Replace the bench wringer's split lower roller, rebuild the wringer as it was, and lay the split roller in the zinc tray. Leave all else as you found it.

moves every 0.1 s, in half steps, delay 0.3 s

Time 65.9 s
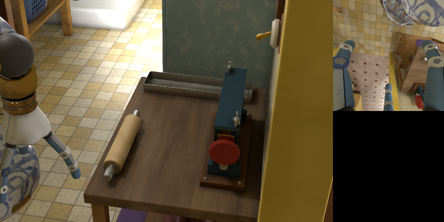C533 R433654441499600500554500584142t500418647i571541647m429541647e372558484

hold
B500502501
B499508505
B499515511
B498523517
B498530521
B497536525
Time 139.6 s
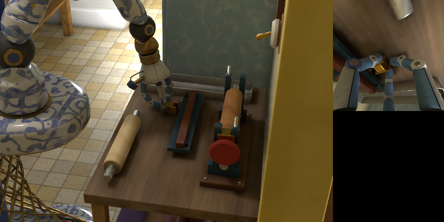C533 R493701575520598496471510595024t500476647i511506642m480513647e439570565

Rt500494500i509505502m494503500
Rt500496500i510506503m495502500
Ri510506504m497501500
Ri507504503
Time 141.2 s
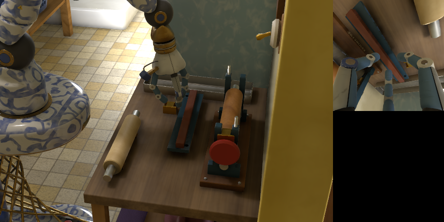C533 R504679549515599497470508595043t500470646i525515646m475515647e431565550

R539454413500498504500
R537454414500498504500
R537456414500500504500
R538462411
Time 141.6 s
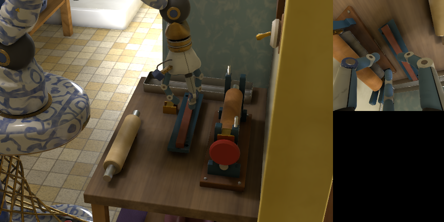C533 R512669531512599498469506595043t500470646i525515646m475515647e433567543

R539470408499500503500
R538482407499500503500
R536498417501500502500
R525518443
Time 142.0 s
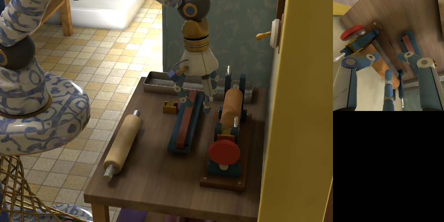C533 R520660512510600498469505595043t500470646i525515646m475515647e438571535

R512524471498500501500
R506514490
R501504497
hold
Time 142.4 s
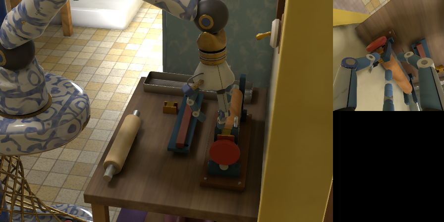C533 R526662497508600499469503595043t500470646i525515646m475515647e447580527

hold
R502506508
R502514513502502499500
R500522509
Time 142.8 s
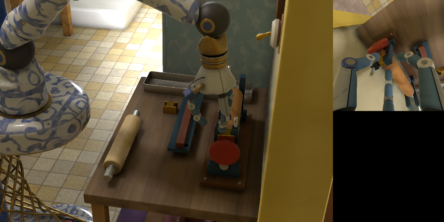C533 R527663496507600498468504595043t500470646i525515646m475515647e448581526

R499528503
R498528501
R500520500t500497500i503502500m497501500
R499510498t500493500i506503500m494503500
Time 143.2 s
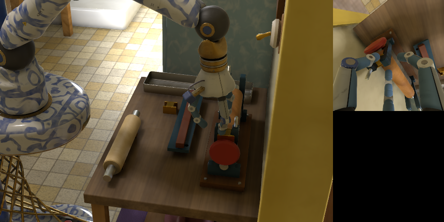C533 R527666498508600499469503595043t500470646i525515646m475515647e448581526

R499506494t500492501
R499504489t500491501
R499504489t500495502i499500500m501499500
R499504494500500500500t500500501i494497499m507496498
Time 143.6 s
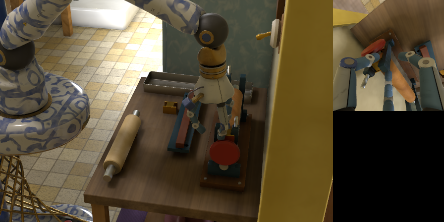C533 R527670498508600499469504595048t500470645i529516646m471516647e449582526

R499506498t500505500i488493497m513493496
R500506500t500509498i483490494m518490494
R501504502t500511496i483490493m517490493
Rt500494503i506504503m494503503
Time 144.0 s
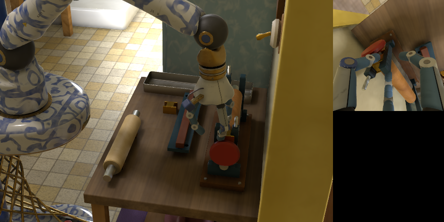C533 R526670497508600499469504595044t500472645i528516646m473515646e449582525

Rt500493503m491504503
Rt500495502i504503505m494502502
Ri498499502m499500501
Rt500497501m499500500
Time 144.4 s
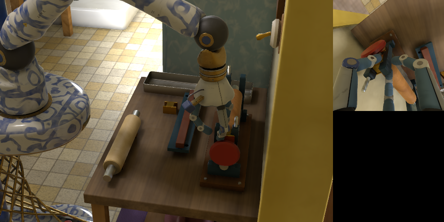C533 R527670497508600499469504595031t500474645i517510644m479513645e449582525

Rt500501500i497498499m503498499
Rt500507498i491494495m511494496
Rt500513495i484490490m518490492
Rt500514494i484490490m518490491
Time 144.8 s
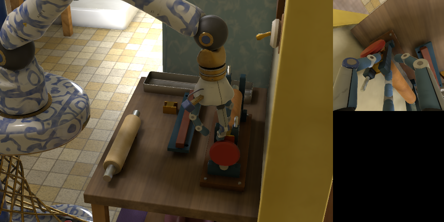C533 R526670497508600499469504595036t500473646i519511647m475514647e449582525

Rt500515495i488493494m516489492
Rt500514495i494497497
Rm515488492
hold
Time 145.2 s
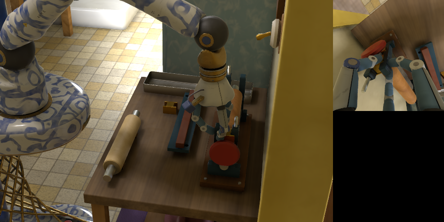C533 R527671497508600499469504595020t500477645i507504640m481513645e449582525

Rm515487492
hold
R499494503
R501484502
R501470502
R500456500m514486491
R498442501
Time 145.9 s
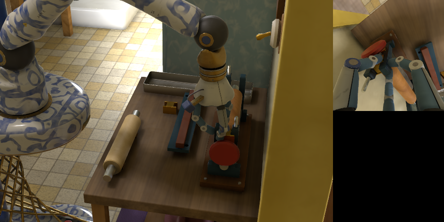C533 R527670497508600499469504595020t500477645i507504641m481512645e449582525

R496426502
R475434504498500496500
R443460507498500492500t500514494m512484491
R417490509498500487500
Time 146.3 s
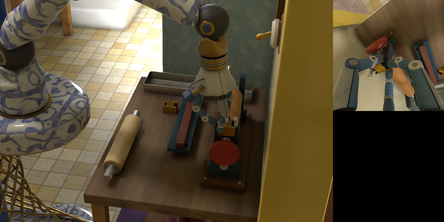C533 R527662497508600499469504595017t500477645i503502638m481512645e447580526

R406514510499500485500
R417544509498500487500m510483492
R447572507499500494500
R475594504499500498500
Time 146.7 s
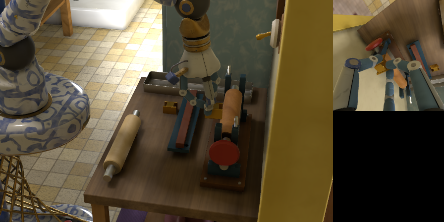C533 R517653498514599498470507595015t500477645i502501637m483514645e435571530

R491602500m510482492
R496602500e541524479
R500598500e545528479
R501584502
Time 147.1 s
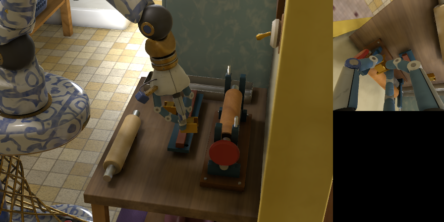C533 R504667499520598497470509595015t500477645i502501637m483514645e427566532

R500564500
R498540501
R500516500t500515493m509481491
R500502500
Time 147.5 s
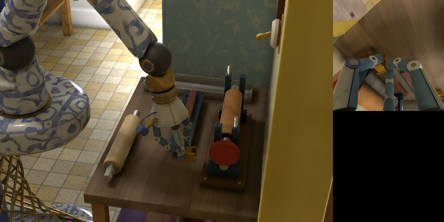C533 R504688500520598497470509595015t500477645i502501637m483513645e436572527

hold
hold
hold
R499504498502502508500
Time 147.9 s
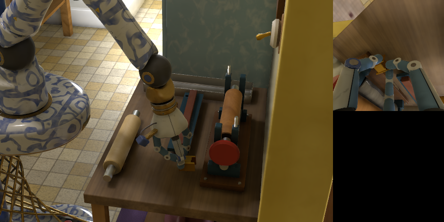C533 R504694500520598496470509595015t500477645i502501637m482513645e438574526

R501512497503502514500
R502520499502502513500
R499522498501502506500
R500522500501500502500
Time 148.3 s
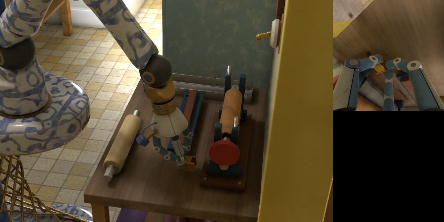C533 R504694499518598497471508595015t500477645i502501637m481513645e439575526

R500520500
R500510500
hold
hold
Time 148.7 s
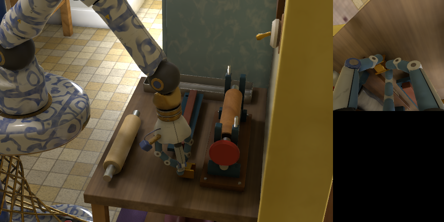C533 R504699499512599498471505596016t500477645i502501637m481512645e444578524

R500500500t500507497m507492497
Rt500500499m501500500
Rt500499500i501501500m499500500
Rt500499500i502501500m498500500
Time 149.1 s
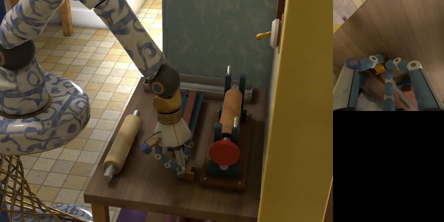C533 R504700499512599498471505596016t500477645i502501637m481512645e444579524

Rt500499500i503502501m498500500
Rt500498500i503502501m498501500
Rt500494500i513507505m494502500
Rt500494501i517510507
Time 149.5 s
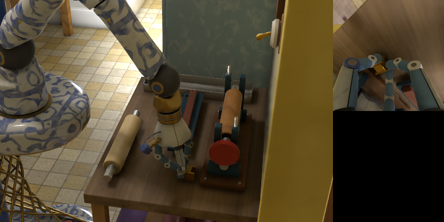C533 R504700499512599498471505596019t500475646i502502637m480514646e444579524

Rt500497501i517510507m496501501
Ri512507505m499500501
R500484500i507504502
R501458502i504502501
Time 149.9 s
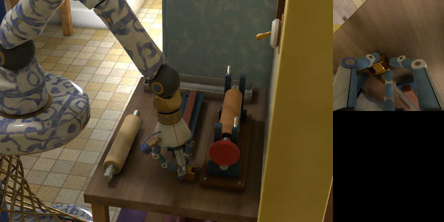C533 R504700499512599498471505596033t500470646i513507642m475515646e444579524

R504440503501506502500t500495500i507504501m495502500
R510438506502518504500t500489500i511506501m490505500
R513440509504528503500t500484500i515508500m486508500
R517440512504532503500t500484500i515508500m486508500
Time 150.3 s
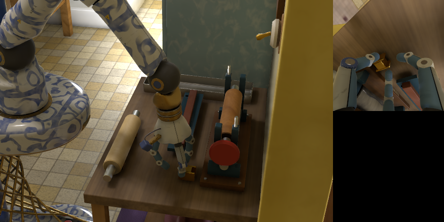C533 R504696499512599498471505596044t500470647i525514646m474516647e442577525

R521438514504536503500
R524442517504536503500
R528448519504534503500
R534456523502534504500
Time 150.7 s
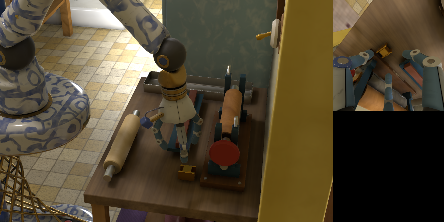C533 R506683501510600498488503599074t500454647i539522647m461522647e439573530

R539464527502534504500
R541470528504534503500
R544476529504534503500
R548480532504534503500
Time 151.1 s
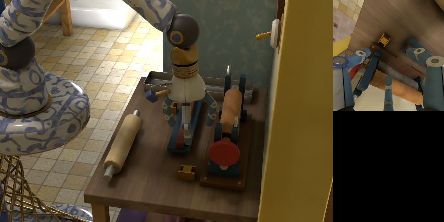C533 R512672505507600497514502599085t500449647i544525647m456525647e440573535

R549482535503534501500
R552484536503536501500
R549486534504536503500
R544488529504534503500
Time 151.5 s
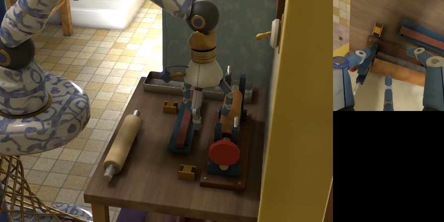C533 R522666512504600498539500592085t500449647i544525647m456525647e446576538

R535498525503526501500
R524514517502512499500
R516520510502504499500
hold
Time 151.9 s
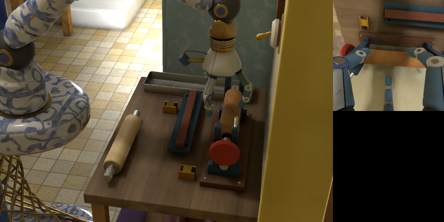C533 R532663519502600499562500579085t500449647i544525647m456525647e454582541

hold
R500500500
R500500500
R500504500e502500508
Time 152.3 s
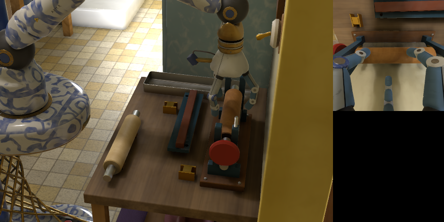C533 R536666521501600500567499575085t500449647i544525647m456525647e458585541

R498512501
R499526503498500501500
R498542501499500503500
R500548500500500504500
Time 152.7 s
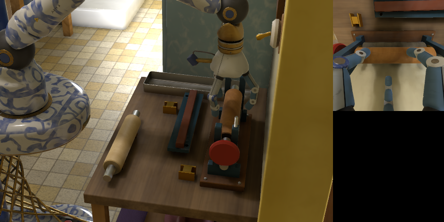C533 R536666521502600500566499575085t500449647i544525647m456525647e458585542

R500544500
R500532500
R500526500
R500518500
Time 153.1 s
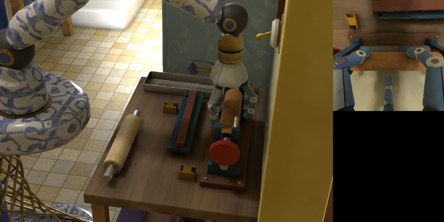C533 R536674522500600500566501575085t500449647i544525647m456525647e460588542

hold
hold
hold
Rt500506500i495498500m505497500
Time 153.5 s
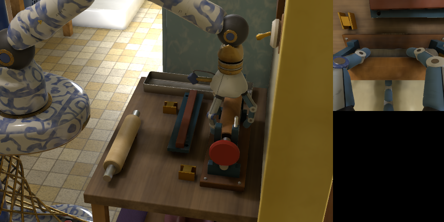C533 R536680522499600500566501575085t500449647i544525647m456525647e462590542

Rt500511500i490495500m510494500
R500500500t500512500i490494500m510494500
Rt500512500i490494500m510494500
Rt500512500i489494500m511494500
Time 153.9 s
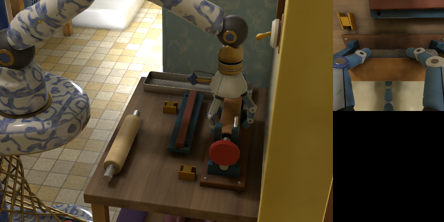C533 R536680522499600500566501575080t500452647i542524647m458524647e462590542

Rt500512500i489494500m507496500
Rt500502499i498499499m503498499
Rt500504498i495498498m509495497
Rt500508496i490496495m515491495
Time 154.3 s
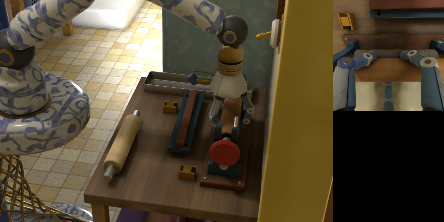C533 R536681522499600500567501575056t500465647i531517647m467519648e462590542

Rt500510496i488495495m516491494
Rt500512497i487494496m518490495
Ri489496497
hold
